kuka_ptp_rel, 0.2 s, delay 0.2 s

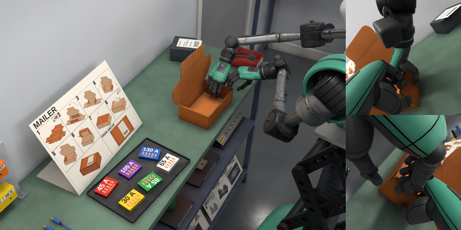R joints 65 9 -76 34 107 -67 -92, 549 -34 902, 5 2 -100, -19 98 1, 3, tips 16 45 121, 20 64 124, 4 64 124, -13 63 121, -27 64 109. L joints 30 -4 -63 80 -38 -92 79, 487 -55 955, 37 21 -90, -84 -33 -42, 21, tips 15 -29 124, 21 -64 125, 3 -67 124, -13 -65 121, -28 -68 109. Torso joints 392. Base. Camera -252 1230 2043, 49 -58 -65, -77 -64 -1

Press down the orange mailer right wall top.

R: PTP_REL {A1 0.08, A2 1.49, A3 -0.31, A4 3.32, A5 -0.32, A6 0.39, A7 2.00}
R: GRIP(0.0)
R: SET_thumb({thumb_x -3.1, thumb_y -18.9, thumb_z 12.2})
R: SET_index({index_x 0.2, index_y 11.8, index_z 4.4})
R: SET_middle({middle_x -0.4, middle_y 4.4, middle_z 2.2})
R: SET_ring({ring_x -0.3, ring_y 2.2, ring_z 1.4})
L: PTP_REL {A1 1.78, A2 1.01, A3 -1.33, A4 1.96, A5 2.24, A6 -2.11, A7 -0.19}
L: GRIP(31.3)
L: SET_thumb({thumb_x -0.1, thumb_y 8.4, thumb_z 1.0})
L: SET_index({index_x 0.0, index_y -8.8, index_z 0.0})
L: SET_middle({middle_x 0.9, middle_y -9.5, middle_z 0.9})
L: SET_ring({ring_x 0.0, ring_y -8.5, ring_z 0.0})
L: SET_little({little_x 0.0, little_y -7.6, little_z 0.0})
